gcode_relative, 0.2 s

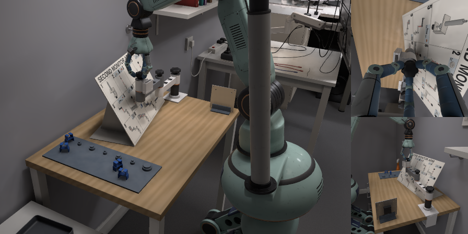R 453 -67 1027, 0 0 -100, 94 -35 0, 30, tips 0 -22 146, 20 12 146, -21 12 146. Base. Camera -214 1012 1529, 37 -79 -48, -89 -45 5

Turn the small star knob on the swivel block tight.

G91 G1 X-1.9 Y0.1 Z0.6 A-0.4 B0.2 C0.3 S15.1
